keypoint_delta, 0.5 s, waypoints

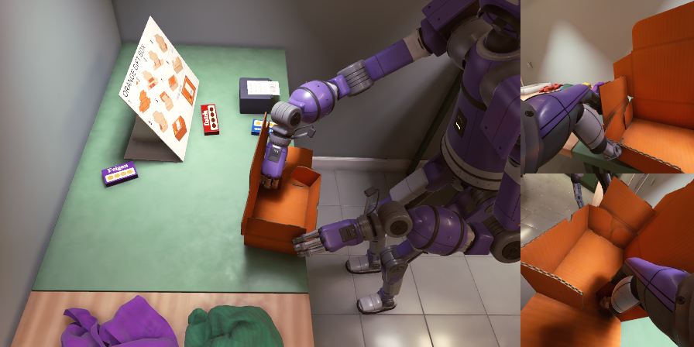R 101 953 755, 2 100 6, -35 6 -93, 0, tips 15 39 123, 19 53 125, 4 49 122, -11 46 119. L 176 885 525, -57 79 24, 75 38 54, 71, tips 14 -4 124, 20 -89 126, 4 -90 125, -13 -90 122. Base. Camera 1773, 5 77 64, 100 -6 0

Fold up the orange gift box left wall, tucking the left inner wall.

R501515502511500504508501495t505534481i500479489m501492497r499501500 L493501500508501506498500504t504502500i502499500m500498500r500499500 B500500500
